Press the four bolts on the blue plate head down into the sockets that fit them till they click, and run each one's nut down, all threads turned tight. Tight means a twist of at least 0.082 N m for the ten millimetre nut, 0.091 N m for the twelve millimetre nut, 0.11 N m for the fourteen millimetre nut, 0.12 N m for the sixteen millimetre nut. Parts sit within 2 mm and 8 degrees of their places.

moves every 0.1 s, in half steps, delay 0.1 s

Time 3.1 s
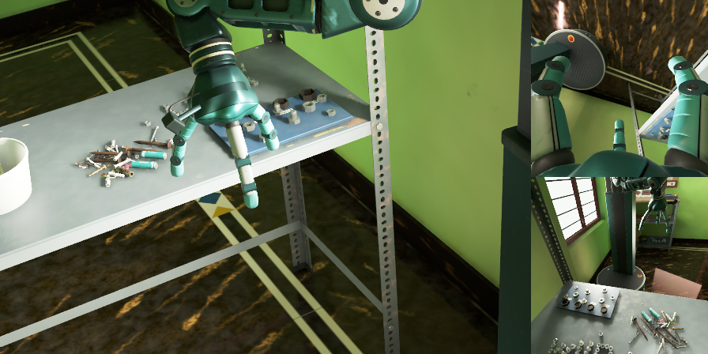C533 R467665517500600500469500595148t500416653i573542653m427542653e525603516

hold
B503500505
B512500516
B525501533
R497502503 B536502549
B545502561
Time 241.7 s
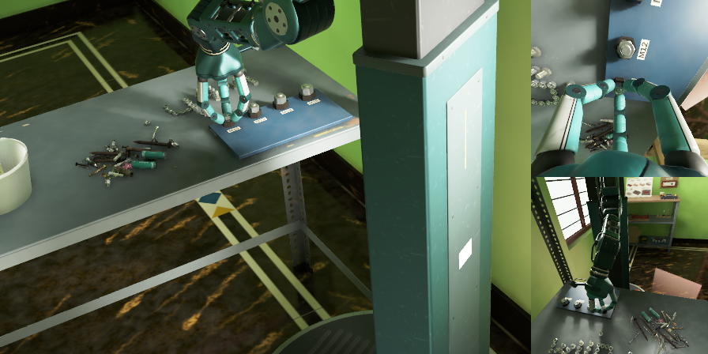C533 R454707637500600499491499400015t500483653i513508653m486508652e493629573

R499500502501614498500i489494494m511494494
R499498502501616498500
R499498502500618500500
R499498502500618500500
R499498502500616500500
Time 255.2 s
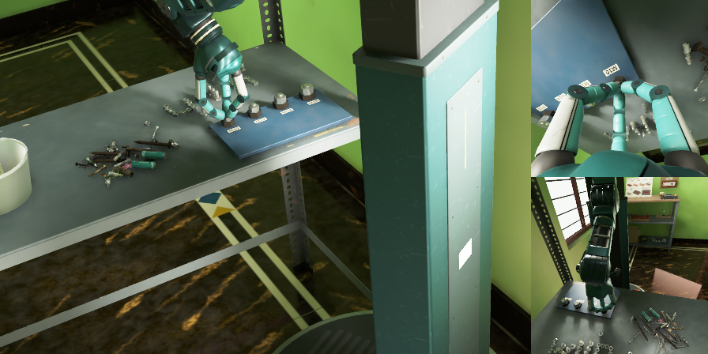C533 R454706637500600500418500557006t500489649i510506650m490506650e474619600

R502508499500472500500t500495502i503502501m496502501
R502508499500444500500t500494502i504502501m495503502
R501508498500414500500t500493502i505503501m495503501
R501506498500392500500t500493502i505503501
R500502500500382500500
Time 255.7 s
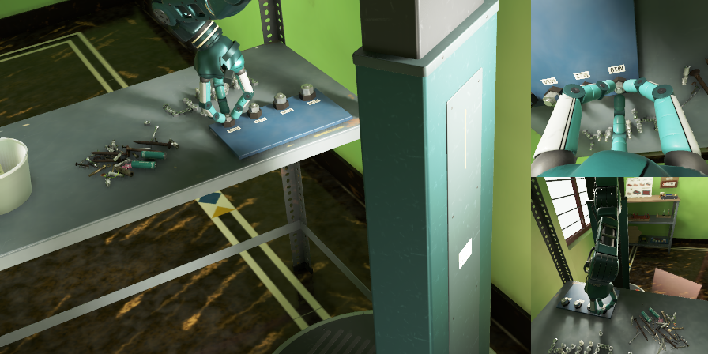C533 R454707637500600500400500504019t500482651i515509651m485509651e476622592

R501500498500388500500m498501500
R501500498500408500500t500498501i502501501m498501501
R500500500502436501500m497501501
R499500502502466501500t500498500
R500500500t500499500
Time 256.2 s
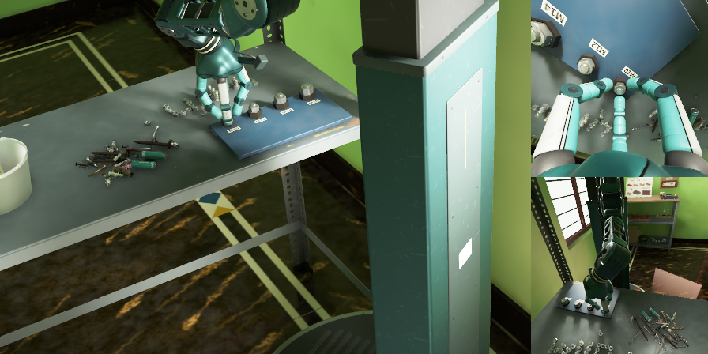C533 R454707637500600500421500439025t500479652i518511652m482510652e484627582

Rt500499500
hold
R500498500
R500492500
R500480500t500496500i504502500m496502500
R501468498t500490500i509505500m491505500
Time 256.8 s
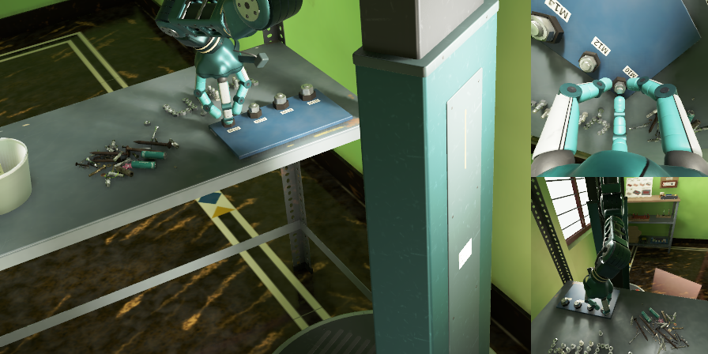C533 R454705637500600500421500438026t500478652i518511652m481511652e484627581

R501454496t500485500i513508500m487508500
R505444491t500487500i512507500m488507500
R511438484
R519442470
R526448460
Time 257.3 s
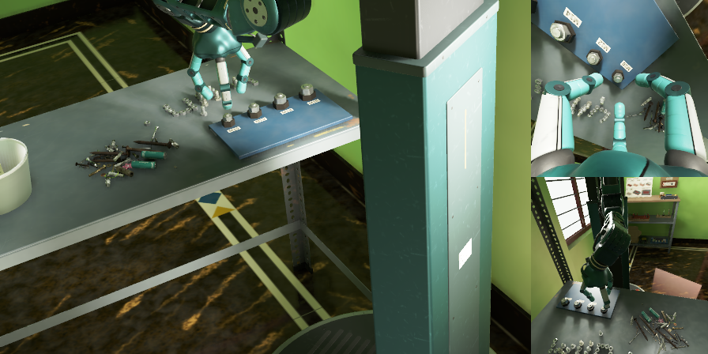C533 R456692635500600500421500438059t500462652i532519652m467519652e489629576

R530460452
R530470452
R524482461
R516490473
R508496488
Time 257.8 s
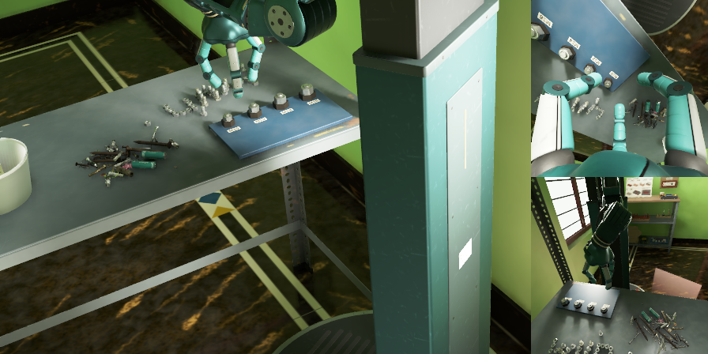C533 R463683624500600500421500438060t500461652i533519652m467519652e498630567

hold
R500500500
hold
hold
hold
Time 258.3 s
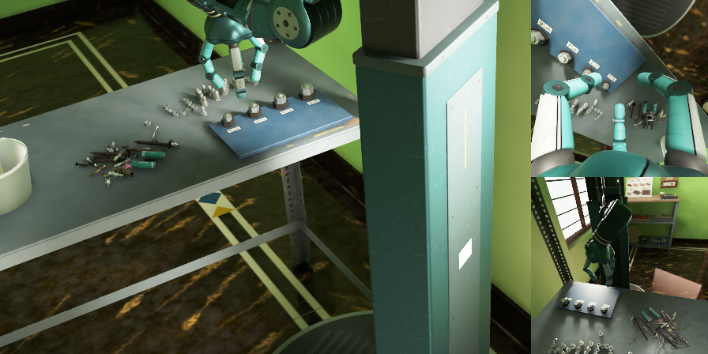C533 R464683623500600500421500438060t500461652i533519652m467519652e498630567

hold
hold
hold
hold
hold
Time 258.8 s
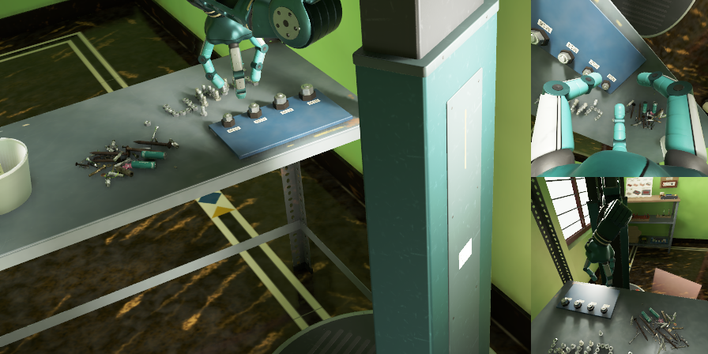C533 R463683623500600500421500438060t500461652i533519652m467519652e498630567

done
